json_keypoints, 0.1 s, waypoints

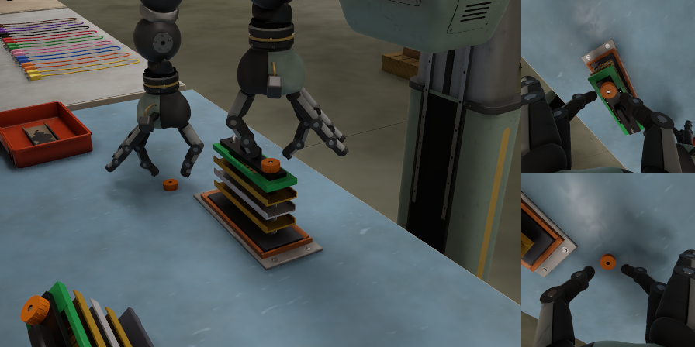R 496 -115 40, 1 1 -100, 81 -59 0, 39, tips 0 -30 145, 23 101 131, 0 27 146, -23 102 129. L 427 129 156, 1 0 -100, 84 -54 1, 33, tips 0 26 145, 23 -99 133, 0 -24 146, -23 -99 132. Base. Camera 813 776 488, -44 -78 -45, -87 50 -1
{"right": {"points": [495.4, -115.6, 160.1, 472.1, -97.3, 40.1, 520.1, -132.1, 40.1], "thumb": [0.0, -29.5, 144.7], "index": [23.0, 100.7, 130.9], "middle": [0.0, 27.4, 146.2], "ring": [-23.0, 102.3, 129.2]}, "left": {"points": [425.8, 128.6, 275.8, 449.2, 114.3, 156.0, 404.7, 142.9, 155.6], "thumb": [0.0, 26.4, 144.7], "index": [23.0, -98.8, 132.5], "middle": [0.0, -24.2, 146.5], "ring": [-23.0, -99.0, 132.4]}, "base": [0.0, 0.0, 0.000]}

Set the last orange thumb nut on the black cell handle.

{"right": {"points": [495.4, -115.5, 161.0, 472.5, -96.9, 41.0, 520.0, -132.2, 41.1], "thumb": [0.0, -28.8, 144.7], "index": [23.0, 102.9, 128.8], "middle": [0.0, 26.6, 146.2], "ring": [-23.0, 101.9, 129.7]}, "left": {"points": [427.2, 127.5, 270.9, 453.9, 131.7, 151.0, 401.8, 124.4, 150.7], "thumb": [0.0, 26.5, 144.6], "index": [23.0, -102.0, 129.2], "middle": [0.0, -23.8, 146.5], "ring": [-23.0, -102.4, 129.0]}, "base": [0.4, 0.3, -0.001]}
